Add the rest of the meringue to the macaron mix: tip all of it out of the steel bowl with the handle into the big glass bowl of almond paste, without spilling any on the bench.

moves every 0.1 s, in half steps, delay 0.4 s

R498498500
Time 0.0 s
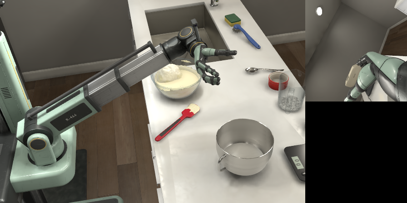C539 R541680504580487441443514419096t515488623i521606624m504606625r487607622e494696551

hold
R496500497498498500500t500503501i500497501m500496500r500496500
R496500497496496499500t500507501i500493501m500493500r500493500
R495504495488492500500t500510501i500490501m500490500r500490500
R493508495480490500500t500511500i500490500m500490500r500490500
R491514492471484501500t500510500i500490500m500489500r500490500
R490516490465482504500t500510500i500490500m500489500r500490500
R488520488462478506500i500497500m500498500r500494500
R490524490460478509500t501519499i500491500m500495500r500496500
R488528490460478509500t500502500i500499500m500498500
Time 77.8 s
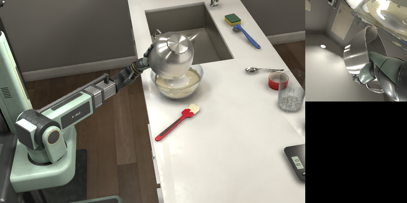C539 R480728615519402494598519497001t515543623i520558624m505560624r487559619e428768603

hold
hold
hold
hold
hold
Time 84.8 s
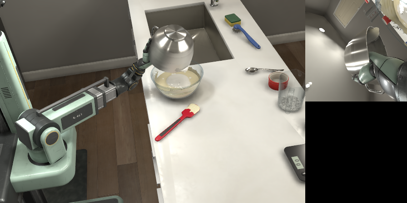C539 R478718616508402519600507495001t516543623i523558625m504560624r488558620e430764593

R496518497
R498512498
R498470500
R496474497
R496518497
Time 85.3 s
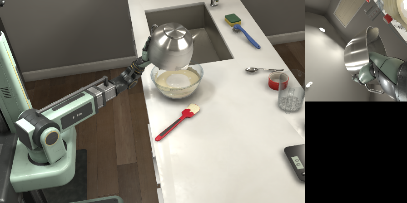C539 R478720616508402519600507495001t516543623i523558625m504559624r488558620e430765593

R498512498
R498470498
R496474497
R496518497
R498512498t496527486i497484493m500496499r500494497
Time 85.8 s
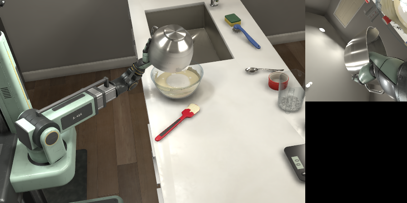C539 R479723616508402519600507495001t516543623i523559625m504559624r488558620e430767593

R498468500
R496474497
R496518497i498481492r501496498
R498512498
R498470500
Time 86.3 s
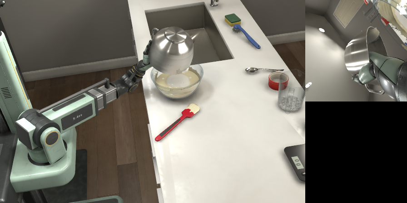C539 R479721616508402519600507495001t516543623i522559625m504559624r488556619e430765593

R496474497
R496518497i500480491r500498499
R498512498
R498470500
R496474497t500525487i504477490
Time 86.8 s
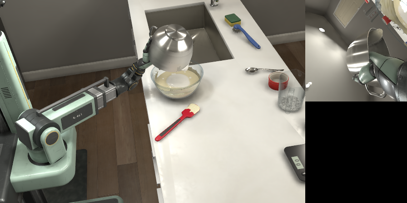C539 R478718616508402519600507495001t515543623i519559625m504559624r488556618e430764593

R497518495
R498512498
R498470498i501480492
R496474497
R496518497
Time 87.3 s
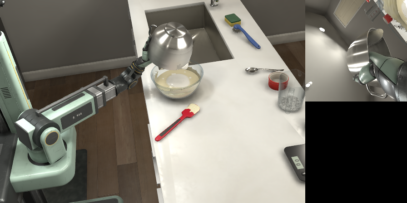C539 R479720616508402519600507495001t514543623i519559624m504559624r488556618e430765593

R498512498i502479491
R498468500
R496474497i503478490
R496518497
R498512498i501479491m500497499
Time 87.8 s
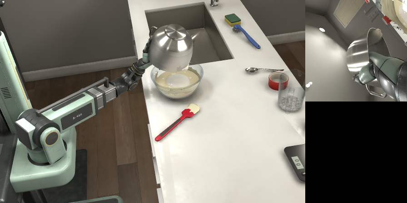C539 R479723616508402519600507495001t514544623i516559624m504559624r488556618e430767593

R498470500t495527486i496487495
R496474499
R496518497t501526487i502479491
R499510496
R498470498
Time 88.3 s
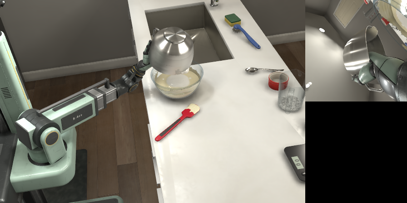C539 R479721616508402519600507495001t513543623i517559624m504559625r488556618e430765593

R496476497i504478490
R496524497
R498548498
Ri501480492
hold
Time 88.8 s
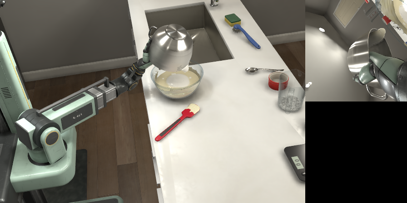C539 R478718616508402519600507495001t513544623i517559624m503559625r488556618e430764593

hold
hold
Ri502479490
hold
hold
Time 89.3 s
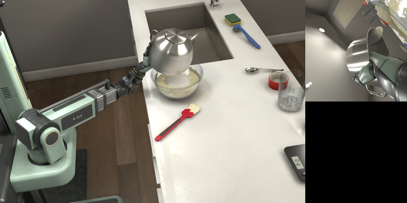C539 R479725616508402519600507495001t514544623i518559625m503559625r488556618e430769593

Ri504478490
hold
hold
hold
Rt501525487i503479491
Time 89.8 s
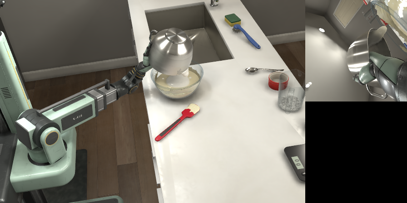C539 R479725616508402519600507495000t514544623i516559624m503559625r488556618e430769593

hold
hold
hold
hold
hold
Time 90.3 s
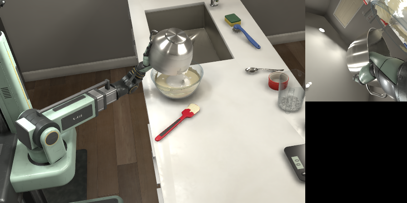C539 R479725616508402519600507495001t514544623i517559624m504559625r488556618e430769593

hold
hold
hold
hold
hold
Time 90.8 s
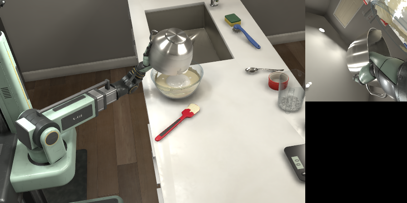C539 R479725616508402519600507495001t514544623i517559624m504559625r488556618e430769593

hold
hold
hold
hold
Rt502525487m500495498r500498499
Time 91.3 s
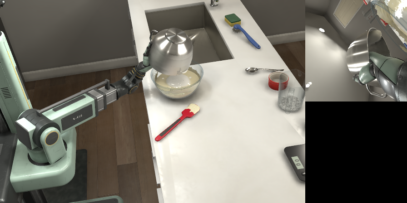C539 R479725616508402519600507495001t514544623i517559624m504559625r488556618e430769593

hold
hold
R498454498
R498428498
R496462497
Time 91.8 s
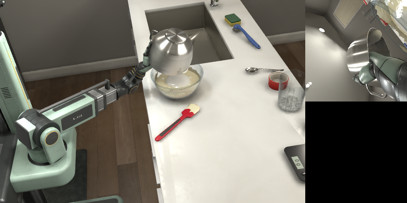C539 R479725616508402519600507495000t514544623i517559624m503559625r488556618e430769593

R496520497
R498512498
R498466500
R496474497
R496522497
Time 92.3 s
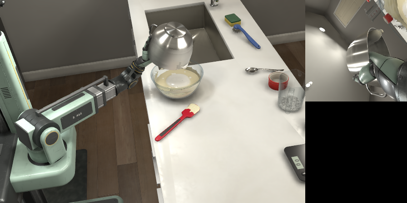C539 R478720616508402519600507495000t514544623i517559624m503559625r488556618e430765593

R498514498
R498466500
R494472497
R496520497
R498514498
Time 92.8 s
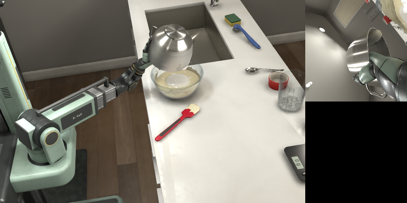C539 R479723616508402519600507495000t514544623i517559624m503559624r488555618e430767593

R498468498r500499500
R496474497
R496520497
R500514498
R498468500
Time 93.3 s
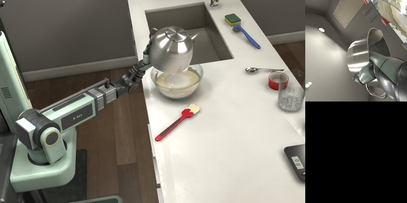C539 R479720616508402519600507495000t515544623i517559624m503559624r488555618e430765593

R494472497
R494520497
R498514498
R500468498
R496472497
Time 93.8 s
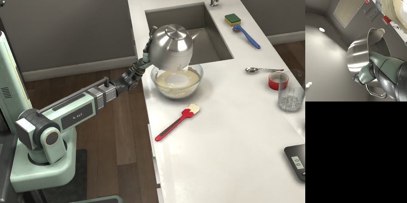C539 R478718616508402519600507495000t515544623i517559624m503559624r488556618e430763593

R496518497
R498514498
R498468500
R496474497
R496518497
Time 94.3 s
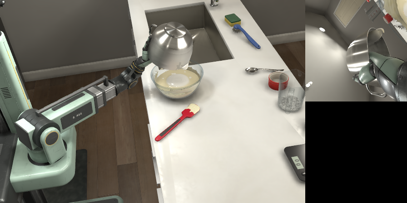C539 R478720616508402519600507495000t515544623i517559624m503559624r488556618e430765593

R498514498
R498468498
R494474497
R496520497
R498514500
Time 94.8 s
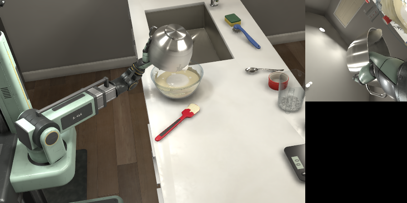C539 R479723616508402519600507495000t515544623i517559624m503559624r488556618e430767593

R500468500
R496472497
R497518495
R498512498
R498468500
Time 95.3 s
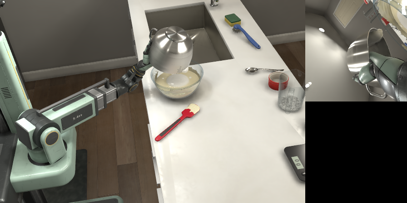C539 R479720616508402519600507495000t515544623i517559624m503559624r488555618e430765593

R496474497
R496520497
R498514498
R498468500
R494472497
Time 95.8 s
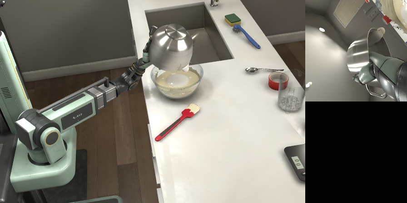C539 R478718616508402519600507495000t515544623i517559624m503559624r488556618e430763593

R497518495
R498514498
R500468498
R496474497
R496518497
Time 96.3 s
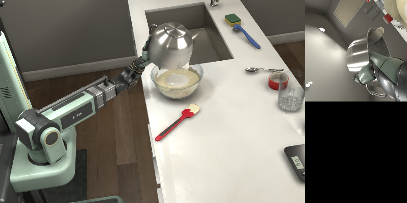C539 R478720616508402519600507495000t515544623i517559624m503559624r488556618e430765593

R498514498
R498468500
R494474497
R496518497
R498514498t500526487
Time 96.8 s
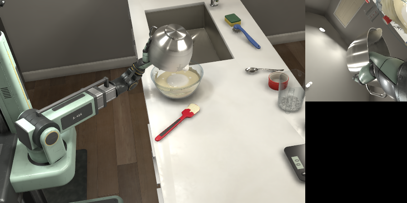C539 R479723616508402519600507495000t515544623i517559624m503559624r488556618e430767593

R500468500
R496474497
R496518497
R498512498
R498468498
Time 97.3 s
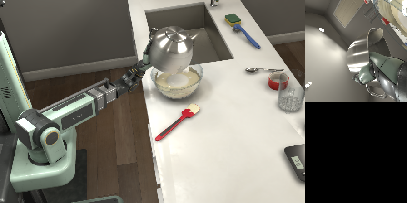C539 R479720616508402519600507495000t515544623i517559624m503559624r488555618e430765593

R494474497
R496520497
R498512500
R500466500
R496474497
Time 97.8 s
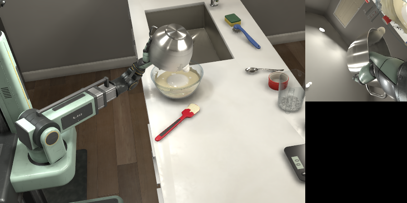C539 R479718616508402519600507495000t515544623i517559624m503559624r488556618e430763593

R497520495
R498514498
R498468498
R494474497
R496520497
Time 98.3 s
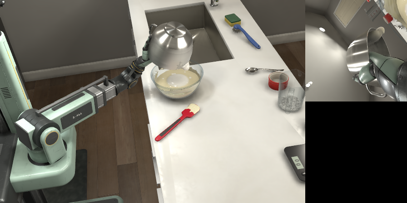C539 R479720616508402519600507495000t515544623i517559624m503559624r488556618e430765593

R498514498
R498468500
R496474497
R496518497
R498514498
